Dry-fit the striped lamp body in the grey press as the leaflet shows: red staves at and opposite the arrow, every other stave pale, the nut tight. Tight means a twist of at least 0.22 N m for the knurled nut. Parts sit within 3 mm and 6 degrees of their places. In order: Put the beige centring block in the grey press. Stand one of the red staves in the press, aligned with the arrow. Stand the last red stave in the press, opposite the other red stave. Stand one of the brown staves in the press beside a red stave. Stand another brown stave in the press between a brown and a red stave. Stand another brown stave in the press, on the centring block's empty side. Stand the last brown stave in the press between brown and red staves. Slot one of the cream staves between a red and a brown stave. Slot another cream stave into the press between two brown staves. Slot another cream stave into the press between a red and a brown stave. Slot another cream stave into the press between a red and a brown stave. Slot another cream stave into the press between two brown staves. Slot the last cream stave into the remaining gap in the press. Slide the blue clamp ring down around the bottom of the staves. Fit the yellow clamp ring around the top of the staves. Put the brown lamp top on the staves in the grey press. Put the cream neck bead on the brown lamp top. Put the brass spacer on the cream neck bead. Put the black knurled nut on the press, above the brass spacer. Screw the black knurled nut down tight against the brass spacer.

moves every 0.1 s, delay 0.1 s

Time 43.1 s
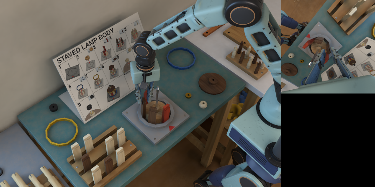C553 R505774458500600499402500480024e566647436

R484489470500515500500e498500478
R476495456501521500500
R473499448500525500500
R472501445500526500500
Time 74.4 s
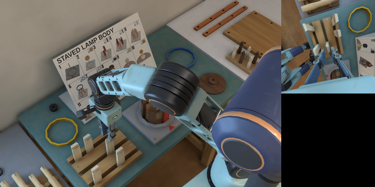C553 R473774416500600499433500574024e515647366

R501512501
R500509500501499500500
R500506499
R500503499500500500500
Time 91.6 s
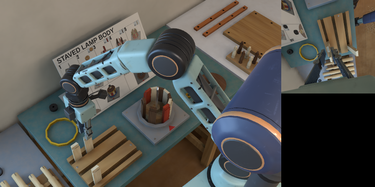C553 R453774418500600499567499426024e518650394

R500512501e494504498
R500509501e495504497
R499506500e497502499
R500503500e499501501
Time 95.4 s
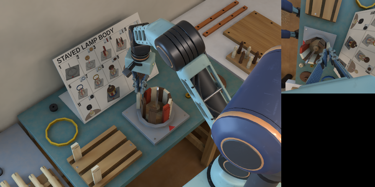C553 R500771467500600500405500531009e523649399

R505501498500500500500
R510501496500501500500
R512501496
R510501497
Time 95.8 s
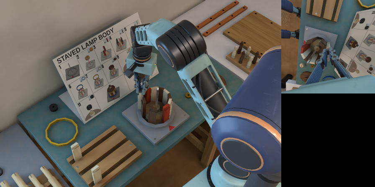C553 R503771466500600500405500532009e524648399

R506504498
R502505499
R500508500
R500510500
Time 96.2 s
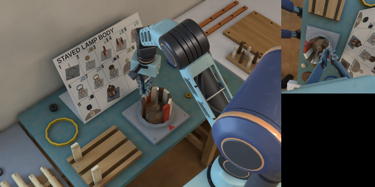C553 R505773465500600500405500532009e525647399

R500509500
R499506500
R500503500
R500501500
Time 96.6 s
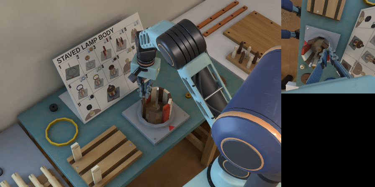C553 R505776465500600500405500532009e523649401

hold
hold
R500501500500500500515
hold
hold
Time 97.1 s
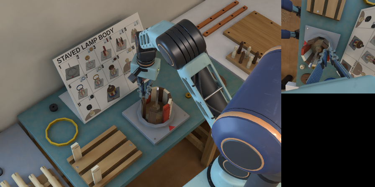C553 R505776465500600500405500532009e523649401

hold
hold
hold
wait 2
R499491499500498500500
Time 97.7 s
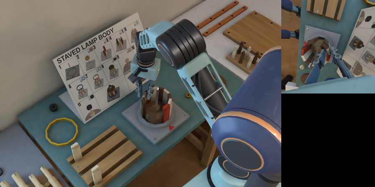C553 R505777465500600500405500532024e523649401

R496483497500494500500
R487483489500483500500
R477489480500471499500
R470494474500464499500
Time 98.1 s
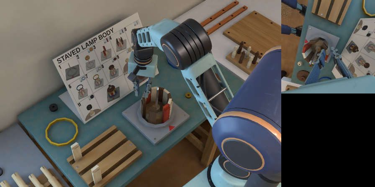C553 R500770460500600500400500507024e526645397

R467497470500460500500
R466499470499459500500
R465500470499459500500
R464501469500459500500
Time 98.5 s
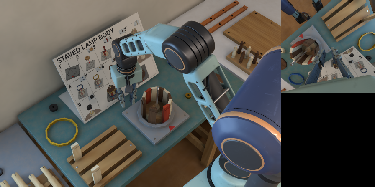C553 R487769449501600500411501455024e526644394

R465502469500459501500
R465502470499459501500e492503495
R465502470499458500500
R465503469500458500500
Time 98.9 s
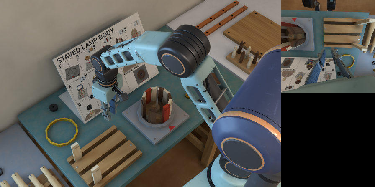C553 R470770434500600500463500407024e522645390

R466503470500459500500
R465502470500459500500
R465503469499459500500
R466503470499460501500
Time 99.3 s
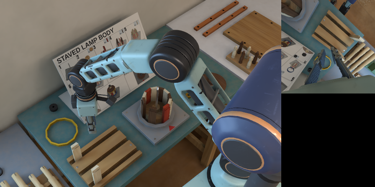C553 R456771422501600500517500401024e519648390

R469503472499462501500
R475502478500470501500
R482501485500479501500
R491500492500489500500
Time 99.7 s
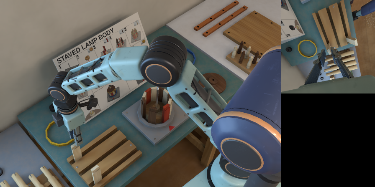C553 R444772411501600500563500422024e513652390

hold
R500500500
hold
R500501500
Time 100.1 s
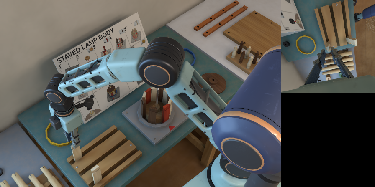C553 R443772410501600500568499426024e512653390

R500505500
R500509500
R500512500
R500513500
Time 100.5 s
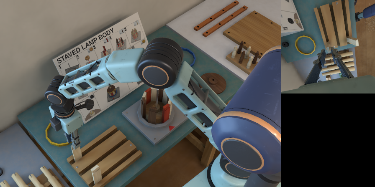C553 R443775410501600500567499426024e511654390

R500510500
R500506500
hold
hold
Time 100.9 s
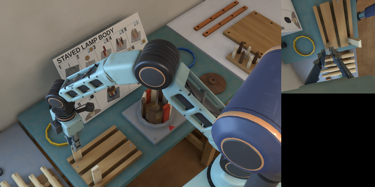C553 R443779409501600500567499426024e510656391

R500500500500499501476
hold
R500500500500500500500
hold
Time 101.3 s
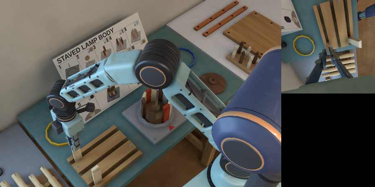C553 R443779409500600500568500427010e510655391

hold
hold
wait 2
R500489500
R502480501500502500500
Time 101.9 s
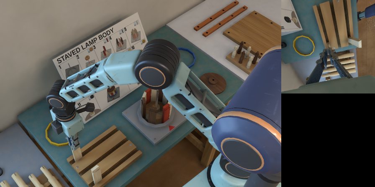C553 R443779409500600500568500426009e511655391

R510479507500509500500
R521484514499517500500
R533489521499525500500
R544494527499531499500e521484497
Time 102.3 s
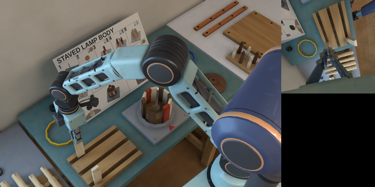C553 R447771412500600500557500418009e516650390

R547498529499534499500e520486498
R547499530500535500500
R549501531500535499500
R548501530500534499500
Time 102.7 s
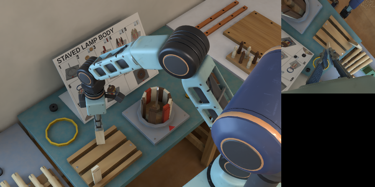C553 R470769427499600499504499400009e527642391

R547502530500534499500
R548502530500534500500
R548502530500534500500
R544501528500532500500
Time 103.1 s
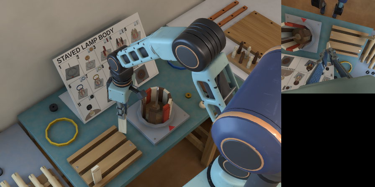C553 R491770440498600499453498412009e534640393

R535501522500525499500
R525501516500517499500
R512501508500509499500
hold
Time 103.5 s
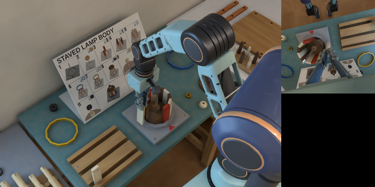C553 R504771448498600499427498431009e537639395

R500500500
hold
R500500501
R503500504500501500500
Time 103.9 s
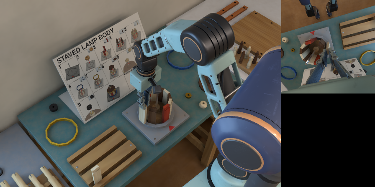C553 R505771449499600499426499433009e537639395

R507501507501502500500
R509501508
R508501506
R505503504
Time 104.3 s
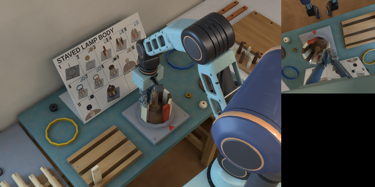C553 R507771451499600500424499435009e537640396

R501506501
R500508500
R500509500
R500509500
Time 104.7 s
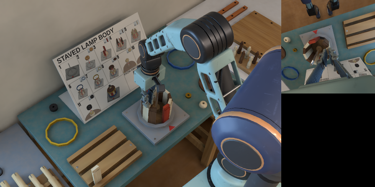C553 R508773452499600500424499435009e536640398

R499507500
hold
R500501500
hold
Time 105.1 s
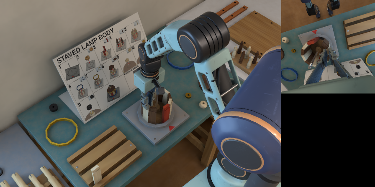C553 R508776452499600500424499434009e535642399

hold
R500501500500500500515
hold
hold
hold
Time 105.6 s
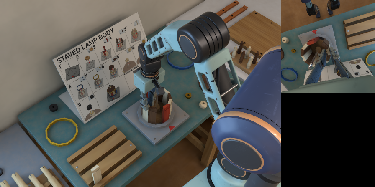C553 R508777452499600500424499434022e535642399

hold
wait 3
R499491499500499500500
R497483495500496500500
R490483484500489500500
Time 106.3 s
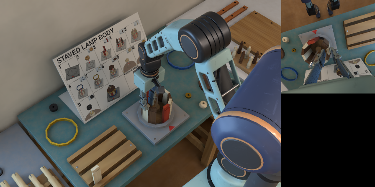C553 R508774452499600500425499434024e536641398

R481488473500480500500
R472493462500473499500
R467497454499469499500
R466500451499467500500
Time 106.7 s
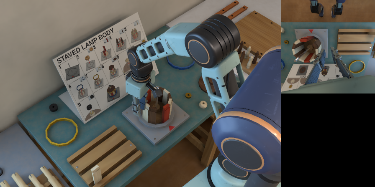C553 R497769436499600500456500410024e538637390

R467502452500467500500
R466503451500466500500e490501485
R465503451500467500500
R465503452499467500500
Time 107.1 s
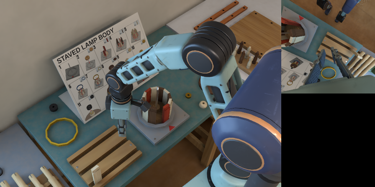C553 R482770415500600500506500400024e535637384

R466503453499467500500
R467504453499468500500
R468504454500469501500
R475503464500476501500
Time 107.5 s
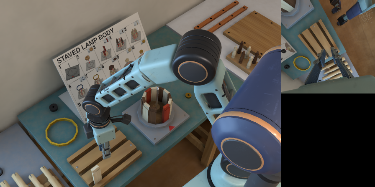C553 R469772396501600500548499412024e530639381

R483501475499483500500
R491501487499491500500
hold
hold
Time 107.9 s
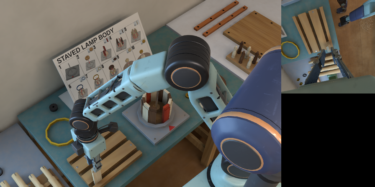C553 R463773387501600500566499425024e525641379

hold
R500505501
R500509501
R500512501
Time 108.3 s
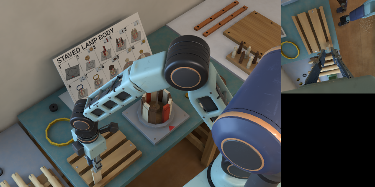C553 R463774387501600500566499425024e525642379

R500512500
R500509500
R500506500
hold
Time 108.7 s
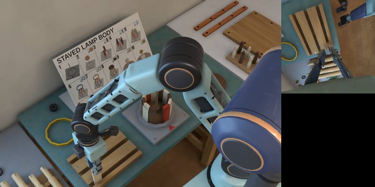C553 R463779387501600499565499424024e521644380

R500501500
R500500500500500501476
hold
hold
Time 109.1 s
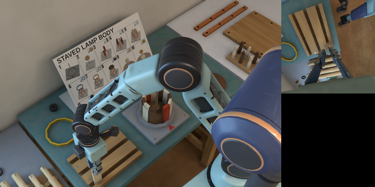C553 R463779387500600500565500424017e521644380

hold
hold
hold
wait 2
R500491500
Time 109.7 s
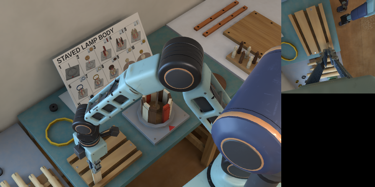C553 R463779387500600499565500424009e522644380

R502482502
R510485510500502499500
R520493519500505499500
R532497530500508500500
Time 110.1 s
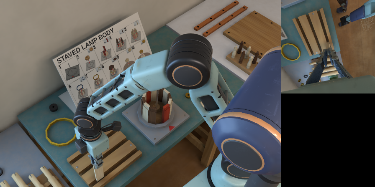C553 R466774390500600500564500423009e526641380

R541497539500510500500
R545498543500511500500
R545498544500511500500
R545498543500511500500
